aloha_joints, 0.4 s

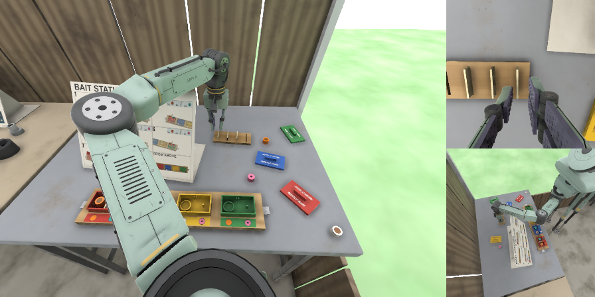R joints -32 107 94 80 -107 -89 -32, 805 -90 71, 0 0 -100, 28 96 0, 20. Torso joints 611. Base. Camera 235 -14 522, 69 -12 -72, -17 -98 0
[-0.559, 1.865, 1.637, 1.404, -1.868, -1.557, -0.552, 0.17, 0.611, 0.000, 0.000, 0.000]

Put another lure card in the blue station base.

[-0.554, 1.852, 1.644, 1.414, -1.857, -1.547, -0.564, 0.17, 0.611, 0.000, 0.000, 0.000]
